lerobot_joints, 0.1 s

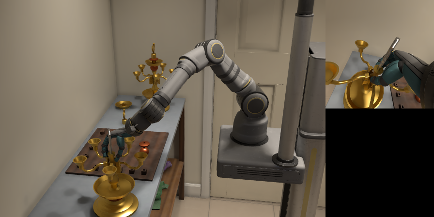R joints -13 36 40 93 -80 49 125, 520 329 204, 21 33 -92, 91 -42 6, 32, tips 12 17 104, 20 62 106, 4 61 105. Torso joints 490. Base. Camera 146 1336 857, 17 -89 -42, -98 -18 -2
{"j1.pos": -12.6, "j2.pos": 35.6, "j3.pos": 40.2, "j4.pos": 92.5, "j5.pos": -79.5, "j6.pos": 49.0, "j7.pos": 124.6, "grip.pos": 40, "thumb_x.pos": 12.3, "thumb_y.pos": 16.6, "thumb_z.pos": 104.2, "index_x.pos": 19.7, "index_y.pos": 61.9, "index_z.pos": 105.6, "middle_x.pos": 4.4, "middle_y.pos": 61.3, "middle_z.pos": 105.4, "t1.pos": 489.9, "forward.pos": 0.0, "left.pos": 0.0, "turn_left.pos": 0.0}

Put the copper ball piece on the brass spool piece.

{"j1.pos": -11.9, "j2.pos": 34.6, "j3.pos": 40.4, "j4.pos": 93.6, "j5.pos": -79.2, "j6.pos": 48.6, "j7.pos": 124.6, "grip.pos": 40, "thumb_x.pos": 12.2, "thumb_y.pos": 16.2, "thumb_z.pos": 104.4, "index_x.pos": 19.7, "index_y.pos": 62.4, "index_z.pos": 105.3, "middle_x.pos": 5.2, "middle_y.pos": 61.5, "middle_z.pos": 104.8, "t1.pos": 489.9, "forward.pos": -0.2, "left.pos": 0.1, "turn_left.pos": 0.0}
